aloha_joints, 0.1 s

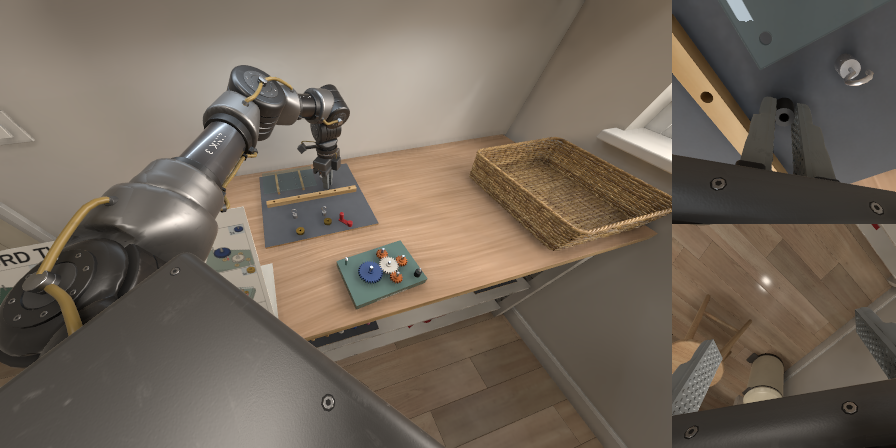R joints 141 49 -123 129 -77 29 -123, 402 -339 1071, -1 0 -100, 96 29 0, 110. L joints 99 30 -128 52 -67 26 33, 645 429 867, 0 0 -100, 99 14 0, 14. Torso joints 698. Base. Head 33 49. Camera 115 43 1391, 55 36 -75, 55 -83 0
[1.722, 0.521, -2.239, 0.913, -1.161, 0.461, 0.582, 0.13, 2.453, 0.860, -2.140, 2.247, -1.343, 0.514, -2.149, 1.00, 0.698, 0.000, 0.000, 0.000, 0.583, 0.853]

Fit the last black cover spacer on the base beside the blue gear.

[1.729, 0.522, -2.240, 0.916, -1.167, 0.464, 0.581, 0.06, 2.452, 0.860, -2.140, 2.247, -1.343, 0.514, -2.149, 1.00, 0.698, 0.000, 0.000, 0.000, 0.583, 0.853]
